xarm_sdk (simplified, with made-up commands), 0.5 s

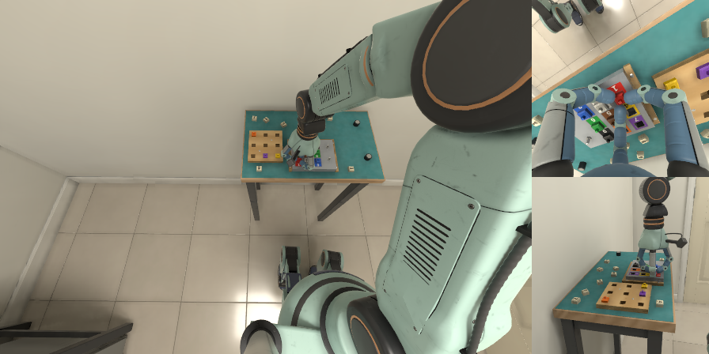R 383 140 825, -3 0 -100, 81 59 -2, 15, tips 0 -17 132, 13 7 132, -13 7 132. Base. Camera 36 217 1429, 41 5 -91, 11 -99 0
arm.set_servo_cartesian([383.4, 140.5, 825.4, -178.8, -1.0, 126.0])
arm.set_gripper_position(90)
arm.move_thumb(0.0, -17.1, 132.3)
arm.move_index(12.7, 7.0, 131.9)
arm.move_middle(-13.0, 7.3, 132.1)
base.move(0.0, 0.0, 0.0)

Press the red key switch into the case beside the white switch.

arm.set_servo_cartesian([383.2, 140.3, 821.0, -178.8, -1.0, 125.9])
arm.set_gripper_position(1)
arm.move_thumb(0.0, -16.3, 131.1)
arm.move_index(10.8, 6.0, 131.0)
arm.move_middle(-11.2, 6.4, 131.2)
